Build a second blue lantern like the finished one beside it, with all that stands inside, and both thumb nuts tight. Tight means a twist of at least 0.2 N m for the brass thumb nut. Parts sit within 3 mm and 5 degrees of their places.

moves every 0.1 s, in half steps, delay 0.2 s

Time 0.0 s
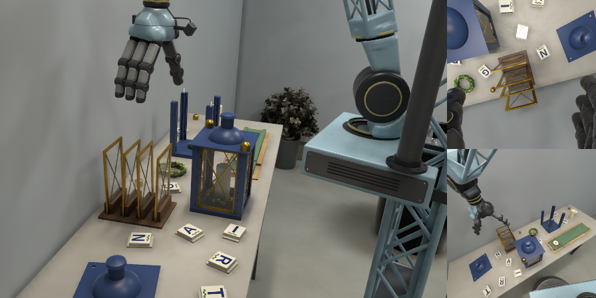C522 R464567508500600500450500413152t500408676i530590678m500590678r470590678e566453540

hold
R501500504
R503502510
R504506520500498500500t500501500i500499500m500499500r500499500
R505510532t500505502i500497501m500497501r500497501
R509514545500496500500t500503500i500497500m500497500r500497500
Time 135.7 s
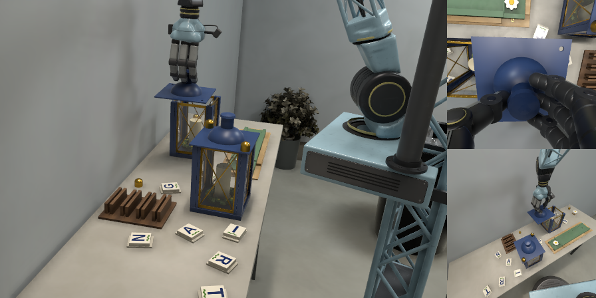C522 R477582604500600498480498402031t500474676i530518677m500528679r470519677e559456544

R518500576
R516498577
R516498570
R514500563e481514522
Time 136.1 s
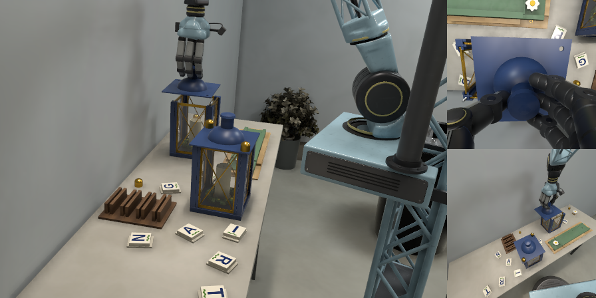C522 R480582621500600498480498402031t500474676i530518677m500528679r470518677e556458551

R512504549
R509508537
R508514527
R504520515
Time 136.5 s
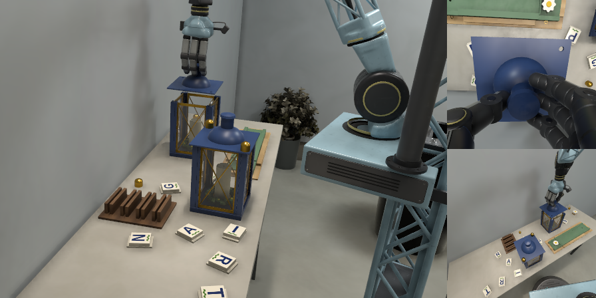C522 R483583633500600498480498402031t500474676i530518677m500528679r470518677e552461557

R500522506
R501524502
R501522502
R500516500
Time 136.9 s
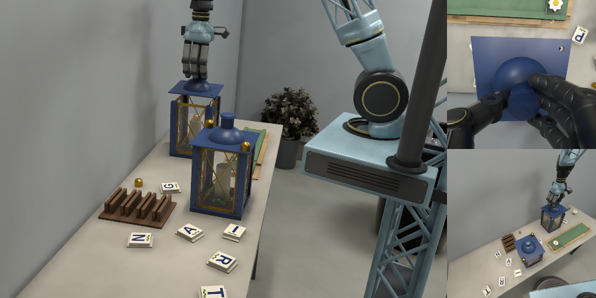C522 R483587636500600498480498402031t500474676i530518677m500528679r470518677e550463559

R500506500
hold
R502498499
hold
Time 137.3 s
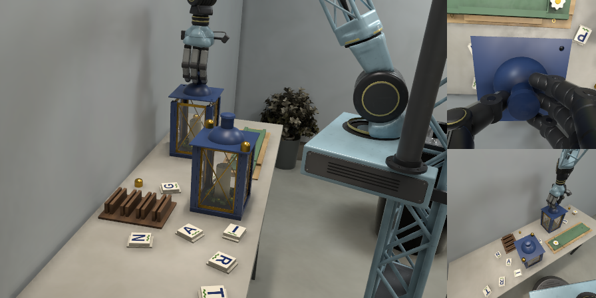C522 R484591636500600498480498402031t500474676i530518677m500528679r470518677e548464560

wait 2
R499498498
hold
R499498498498502501500
R499498498
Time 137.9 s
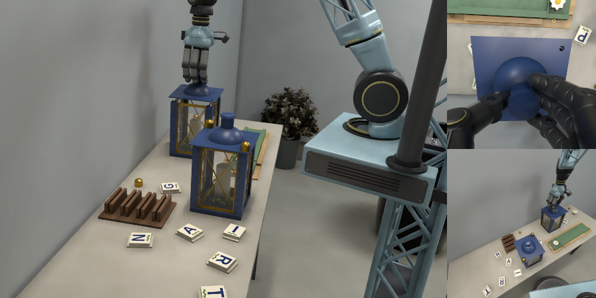C522 R484591636499600498480498402031t500474676i530518677m500528679r470518677e548464560

R498498499496502501500
hold
R499500498
hold
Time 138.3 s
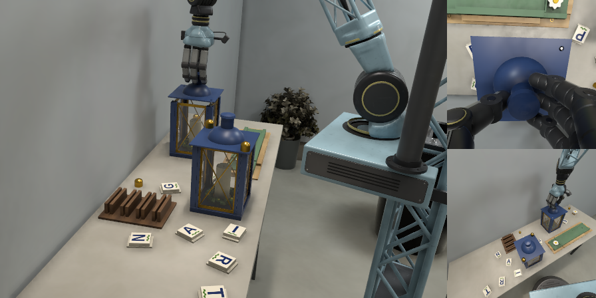C522 R483591636499600497479496402031t500474676i530518677m500528679r470518677e548464561

R499498498498500499500
R500498500
R501500502500500500500
hold
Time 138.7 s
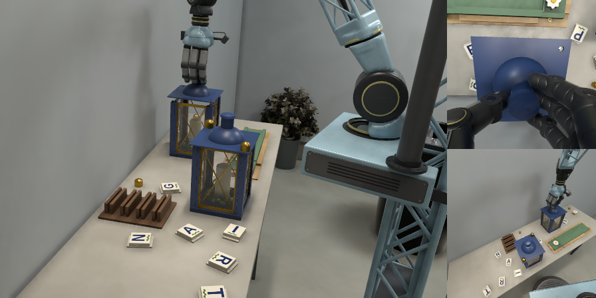C522 R483591635499600495478495402031t500474676i530518677m500528679r470518677e548464561

hold
R502498501
R504498501
R504498501
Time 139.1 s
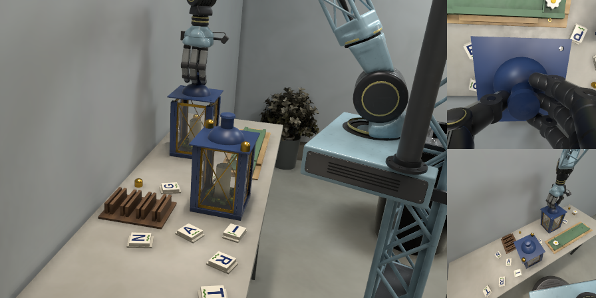C522 R483591636499600495478495402031t500474676i530518677m500528679r470518677e548464561

R502502501499502498500
R501504502
R500506500500500500500
R499504498
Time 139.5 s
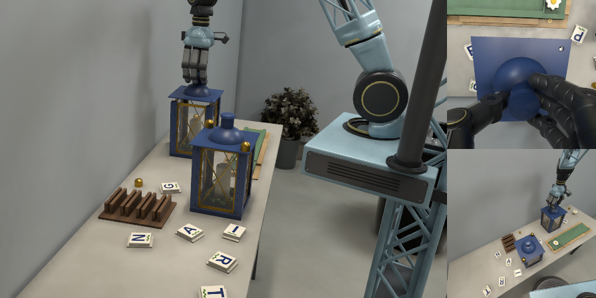C522 R484592636500600495478495403031t500474676i530518677m500528679r470518677e548465562

R499504498
R500504500
R500504500
hold
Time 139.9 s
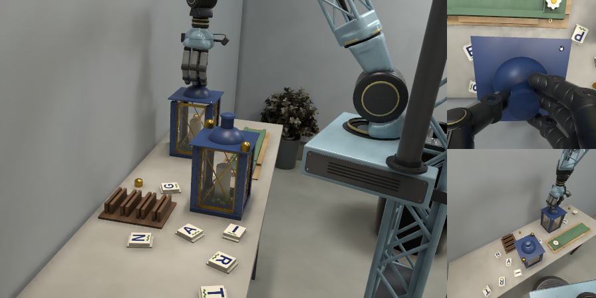C522 R483593636500600495478495403031t500474676i530518677m500528679r470518677e547465562

hold
hold
R502500499
R502502499
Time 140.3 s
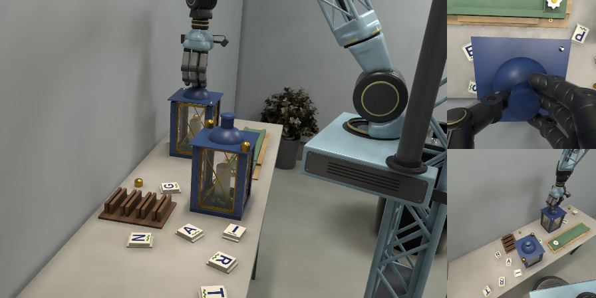C522 R483594636500600495478495403031t500474676i530518677m500528679r470518677e547465562

R500504500
R500506500
R500506500
R500504500
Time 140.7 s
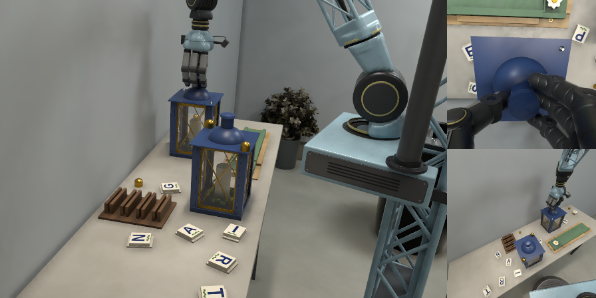C522 R484595636500600495478495403031t500474676i530518677m500528679r470518677e546465562

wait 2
R500502500t500503499m500494498
Rt500499500m500499500
Ri500501500m500501500r500501500
Rt500499500
Rt500499500i500502500m500501500r500502500
Rt500499500i500502500m500501500r500502500
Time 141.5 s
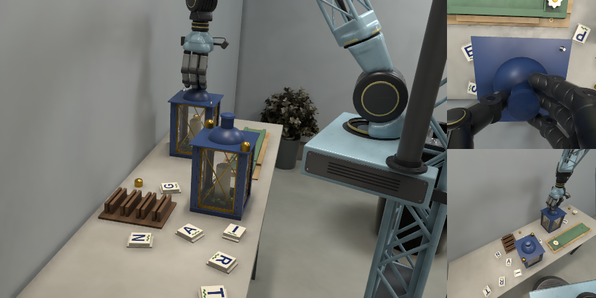C522 R483596636500600495478495403034t500473676i530519677m500529679r470518677e546466563

Rt500495500i500506500m500505500r500506500
Rt500491499i500512500m500507499r500512500
Rt500489500i500515501m500509499r500515501
Rt500490500i500514501m500508499r500514501
Rm500505499
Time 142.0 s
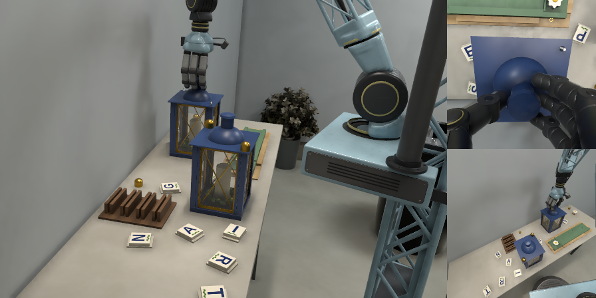C522 R483596636500600495478495403041t500469676i530524677m500533679r470524677e546466563

Ri500505500m500501500r500505500
Rm500498500
Rm500498500
hold
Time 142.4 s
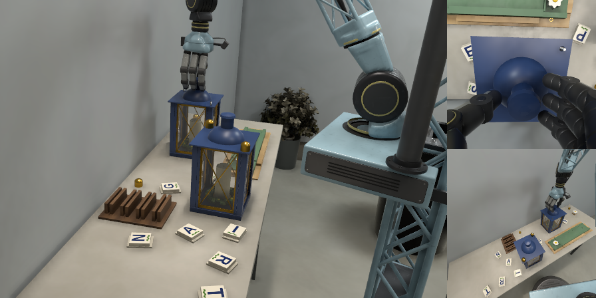C522 R483596636500600495478495403057t500460676i530538678m500540678r470538678e546466563

hold
R500494500
R500486500
R502470499e507492490
R502458499
R499448498
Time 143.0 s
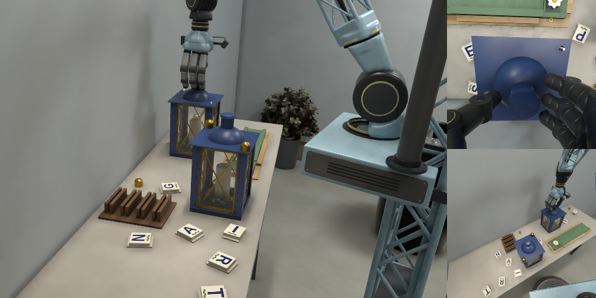C522 R483595636500600495478495403056t500459676i530538678m500539678r470538678e546465562

R495448491t500501500
R485462471500494500500i500499500m500499500r500499500
R476480447500488500500i500498500m500498500
R469496430502486499500t500503500m500499500
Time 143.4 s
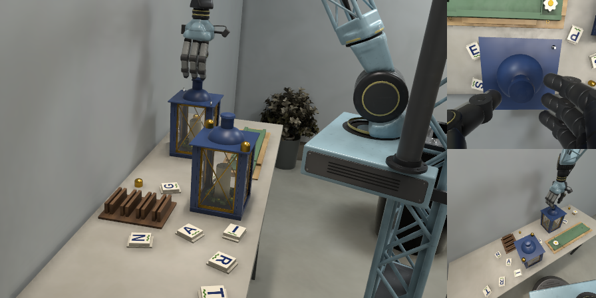C522 R483584635499600495478495403056t500459676i530538678m500539678r470538678e550462559

R464502421502484499500t500506499i500497500m500497500r500497500e502492464
R463508417502484499500t500501500i500499500m500499500r500500501
R461508416502484499500t500504499i500497500m500497500r500498500
R461506418500484500500t500500501i500499500
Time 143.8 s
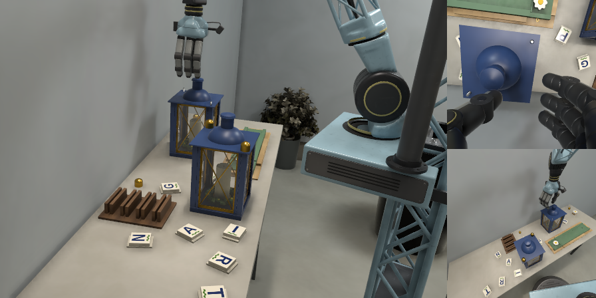C522 R477582621500600496488496401053t500462676i530537678m500537678r470537678e553460553

R463506417500484500500t500501500i500498500r500498500
R463506417500484500500t500501500e497500468
R463506417502484501500i500498500m500499500r500498500
R463510417502484501500t500502500i500499500r500499500
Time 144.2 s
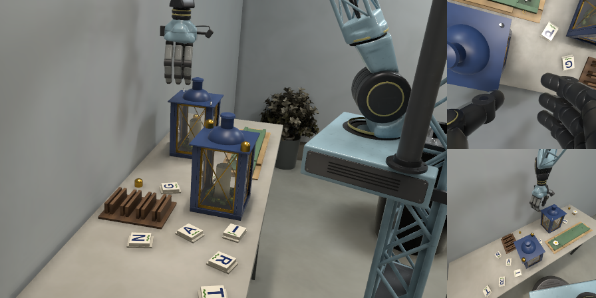C522 R469584603500600498500498400048t500464676i530535678m500535678r470536678e553459547

R463514417500482500500t500505499i500497499m500497499r500498499
R461522418500482500500t500502500i500498500m500498500r500497500
R460530420502482501500t500504499i500497499m500498499
R463544430502486501500t500499500i500500501m500500501r500499500e467516474
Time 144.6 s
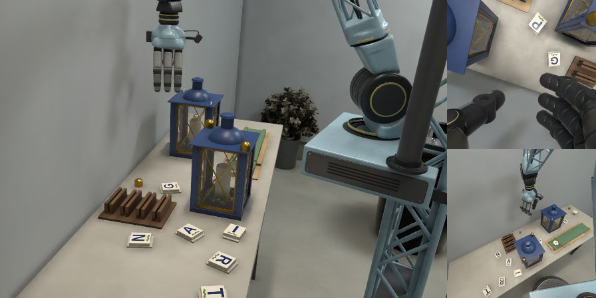C522 R461586585500600499512499401045t500465676i530533678m500534678r470534678e551460541

R464558442m500499500r500499500
R468570453498498501500
R473578464t500499501m500499500
R478582473
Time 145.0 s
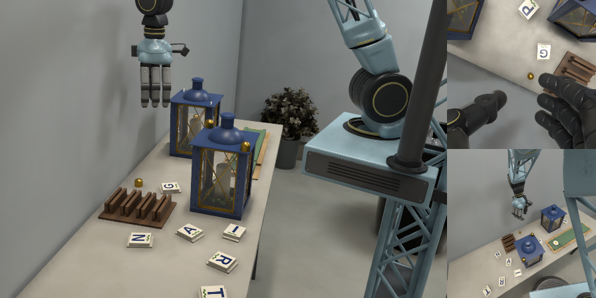C522 R453595569500600501522501402042t500467675i530532678m500533678r470532678e544463536

R479586479e447538490
R482586480
R482584482i500499499
R488578489t500501500
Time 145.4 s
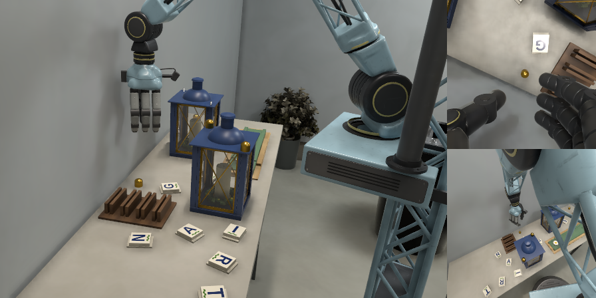C522 R448613563501600500522500402043t500466676i530532679m500532678r470532678e533471534

R494572493
R497566497
R500564500t500501500i500499500m500499500r500499500e466534499
R501558502
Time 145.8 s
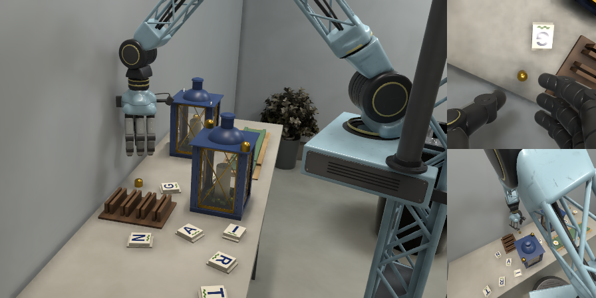C522 R445630560501600500522500402042t500466676i530531678m500532678r470532678e523480534

R502550499
R501534502
R501518502
R500506500
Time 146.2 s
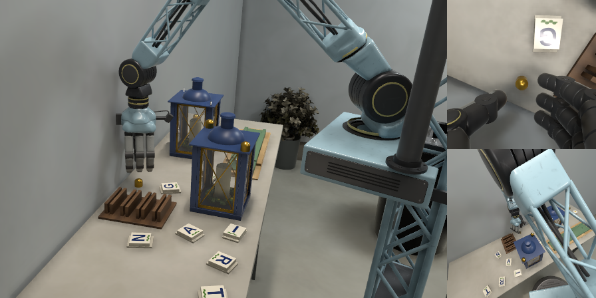C522 R445643560500600500522500402041t500467676i530530678m500531678r470531678e516486534

R502502499
hold
hold
R499506498m500499500
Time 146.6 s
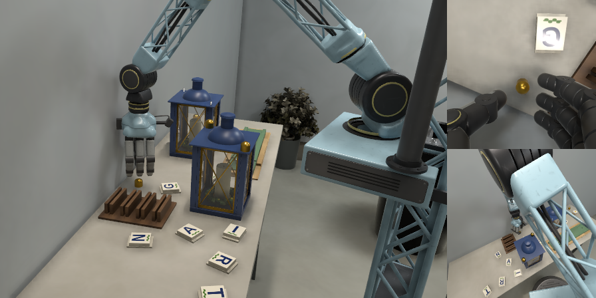C522 R445646560500600500522500402041t500467676i530530678m500531678r470531678e515488535

R500512500t500502500i500499500r500499500
R498524501
R498532501t500506499i500498500m500498500r500497500
R500534500t500502500r500498500
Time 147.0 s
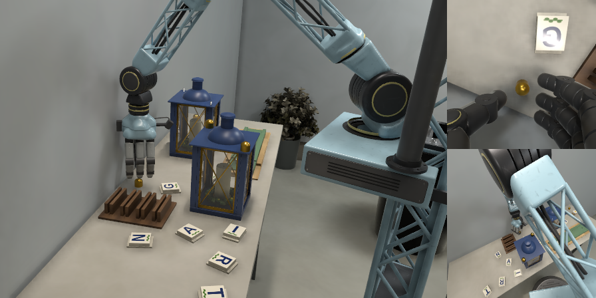C522 R445647560500600500522500402039t500468676i530530678m500530678r470530678e514488535

R500528500t500504499m500498500
R501522502t500500501
R501516502t500502500
R500512500t500504499i500498500m500498500r500498500
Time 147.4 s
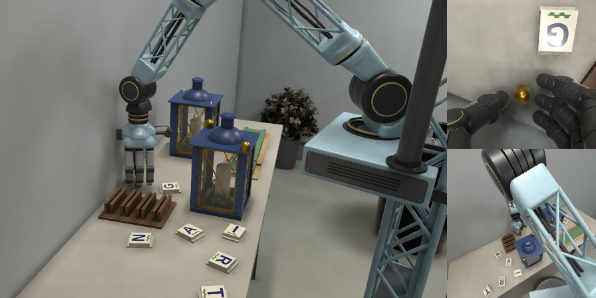C522 R445654560500600500522500402034t500471676i530528678m500528678r470528678e511493536

R499510498t500500499i500501500m500501500r500501500
Rt500499500i500499500m500499500r500499500
R500502500
hold
